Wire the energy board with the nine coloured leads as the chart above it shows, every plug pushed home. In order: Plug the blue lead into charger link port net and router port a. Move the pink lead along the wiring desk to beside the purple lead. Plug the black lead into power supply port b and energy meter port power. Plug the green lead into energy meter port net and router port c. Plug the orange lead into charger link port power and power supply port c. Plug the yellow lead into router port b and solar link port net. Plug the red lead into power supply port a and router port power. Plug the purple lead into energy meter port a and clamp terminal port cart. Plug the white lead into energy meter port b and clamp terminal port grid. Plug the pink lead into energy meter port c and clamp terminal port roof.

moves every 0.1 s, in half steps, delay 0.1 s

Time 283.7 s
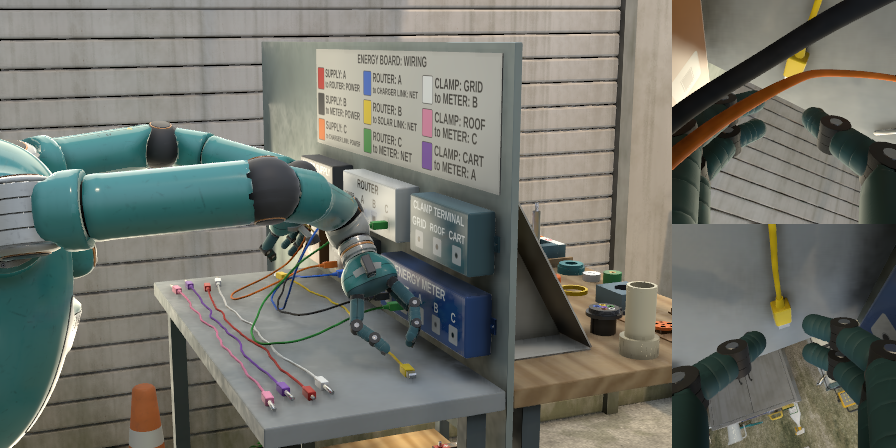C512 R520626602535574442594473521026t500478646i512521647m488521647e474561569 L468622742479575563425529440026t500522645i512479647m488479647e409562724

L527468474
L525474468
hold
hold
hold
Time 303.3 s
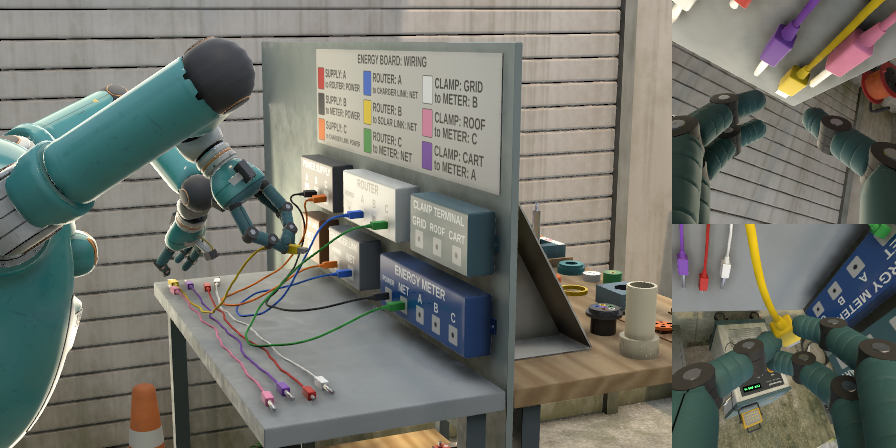C512 R477587604563575481561467572000t500490645i512513646m488493640e461521547 L413626729468574558434527429026t500522645i512479647m488480646e384545737

L479508534500516500500t500497500i500502499m500502500
L482514531500514500500t500491497i500507498m500507498
L488520521t500502501i500499501m500499501
L496524511t500502501m500499501e499506503
L502520499e515502495
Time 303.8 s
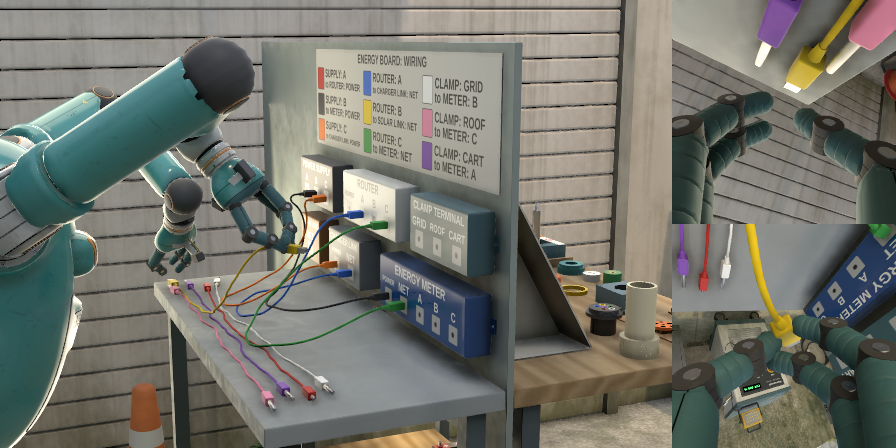C512 R477587604563575481561467572000t500490645i512513646m488493640e461521547 L409629736475574562426527438014t500515644i512485645m488484645e375546741

L506514488
L508508480
L511502477
L512500474
L512500474
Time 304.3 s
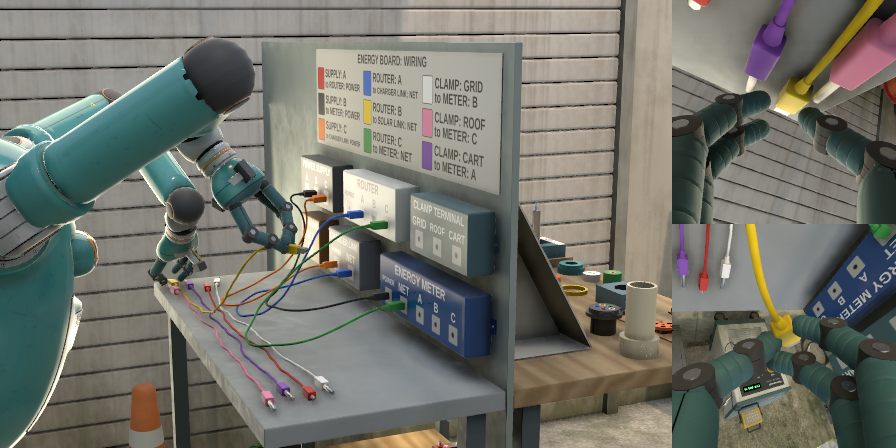C512 R477587604563575481561467572000t500490645i512513646m488493640e461522547 L411633733475574562426527438019t500519645i512482647m488482647e380547739

L510502480
L507504486
L502506495
L499508503
hold
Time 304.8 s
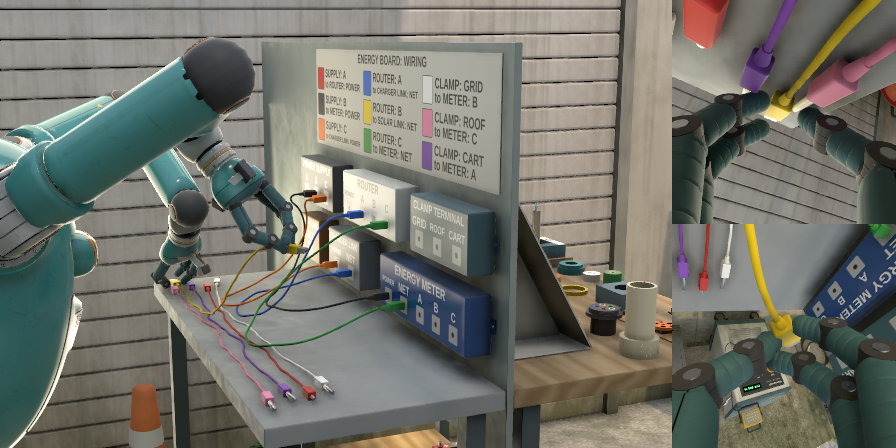C512 R477587604563575481561467572000t500490645i512513646m488493640e461521547 L413633728475574562426527438019t500518645i512482647m488482647e385547738

Lt500502501
hold
hold
L501502511t500503502
L500498518t500499502i500505500m500504500
Lt500497501m500505500
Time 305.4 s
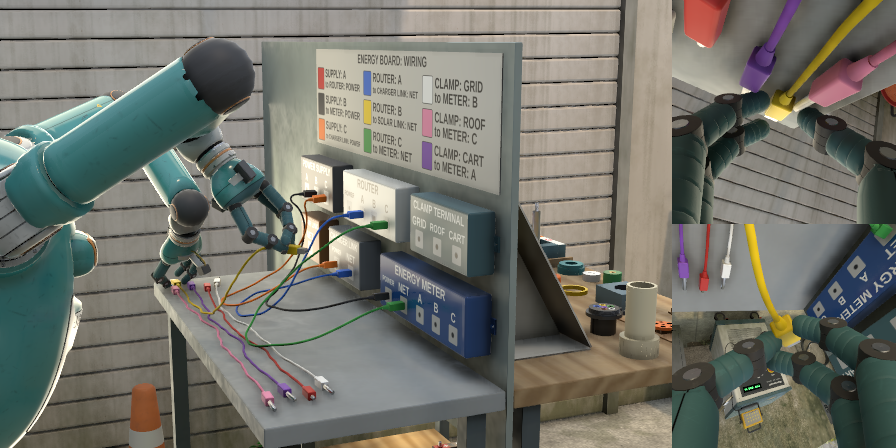C512 R477587604563575481561467572000t500490645i512513646m488493640e461522547 L413633729475574562426526438019t500519645i512482647m488482647e385547738

Lt500497500i500502500m500502500
Lt500490496i500508497m500507497
Lt500481491i500514494m500514494
Lt500480490i500516493m500515493
Lt500490495i500512495m500505498
